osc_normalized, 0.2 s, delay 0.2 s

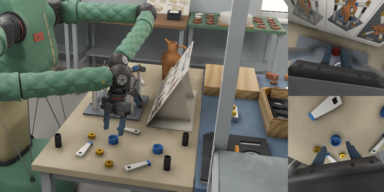R 743 -487 59, -5 -14 -99, 94 -33 0, 62. L 743 -176 32, 47 9 -88, 19 -98 0, 27. Camera 1192 -1593 752, -26 87 -42, 95 30 3

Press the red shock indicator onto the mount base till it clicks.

[0.000, 0.002, -0.067, 0.000, 0.000, 0.000, -0.12, 0.000, 0.000, 0.000, 0.000, 0.000, 0.000, 0.29]
